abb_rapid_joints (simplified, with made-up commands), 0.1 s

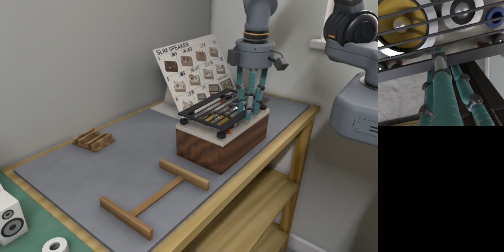R joints 26 -75 18 132 -9 35 11, 377 133 157, 0 0 -100, 48 -88 0, 36. Torso joints 856. Base. Camera 23 861 524, 55 -70 -47, -79 -62 0
MoveAbsJ [26.5,-75.4,17.6,132.4,-8.6,34.6,11.0], v10, fine, tool0;
g_MoveTo 35.9;
Set_torso [855.8];
Set_base [0.0,0.0,0.0];

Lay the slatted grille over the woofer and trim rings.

MoveAbsJ [26.4,-75.4,17.6,132.3,-8.9,34.7,11.4], v10, fine, tool0;
g_MoveTo 46.6;
